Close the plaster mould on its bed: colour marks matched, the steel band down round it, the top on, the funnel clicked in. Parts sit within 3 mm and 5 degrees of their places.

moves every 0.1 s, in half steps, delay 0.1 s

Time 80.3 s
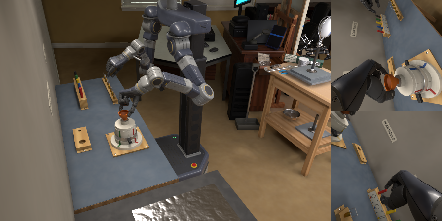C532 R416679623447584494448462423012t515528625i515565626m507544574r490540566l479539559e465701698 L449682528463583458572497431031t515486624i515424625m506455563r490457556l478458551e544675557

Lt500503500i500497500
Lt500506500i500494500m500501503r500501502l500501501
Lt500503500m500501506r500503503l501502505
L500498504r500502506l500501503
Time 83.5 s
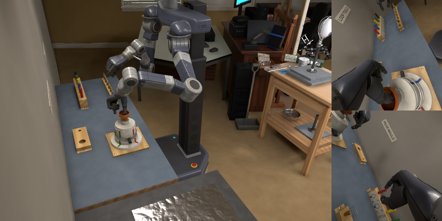C532 R416678624447584494448462423012t515528625i515565626m507544574r490540566l479539559e465701698 L441688534499598482572488432042t512493624i515416625m506457574r490460566l478461559e527661541

L502486496
L502472500
L502448504t501500500
L506430506t497503499e497464484
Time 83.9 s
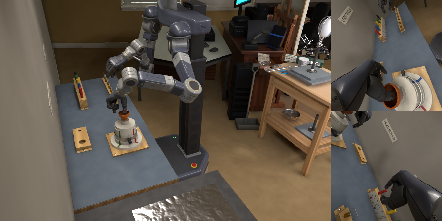C532 R416679622447585494448462423012t515528625i515565626m507544574r490540566l479539559e465701698 L441684532498599485572491431036t519487625i515416625m506457574r490460566l478461559e526659540

L516424503502500506500t496503499e509464486
L530428497501500512500
L554444491499502522500
L575460487499504530500
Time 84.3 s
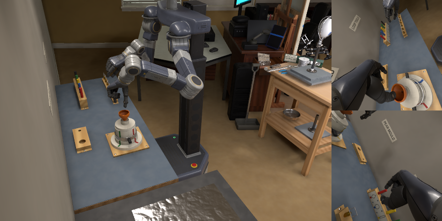C532 R416678623447584494448462423012t515528625i515565626m507544574r490540566l479539559e465701698 L444670532493599486573495431039t516490624i515416625m506457574r490460566l478461559e529654538

L575472489501502528500
L556480493499502522500
L534488496499502514500
L518492499502500508500e518504511
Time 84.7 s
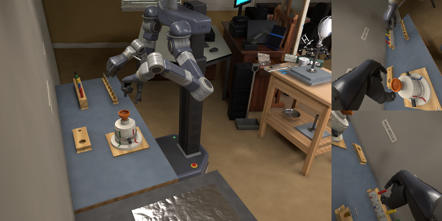C532 R417678623447584494448462423012t515528625i515565626m507544574r490540566l479539559e465701698 L459663530472595485571510430039t515490624i515416625m506457574r490460566l478461559e542662546

L508496500
L504498502
hold
hold
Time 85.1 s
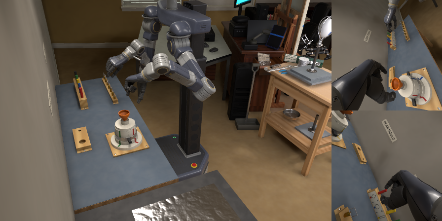C532 R416678623447584494448462423012t515528625i515565626m507544574r490540566l479539559e465701699 L460662529469594485570512430039t515490624i515416625m506457574r490460566l478461559e544662547

hold
hold
hold
hold
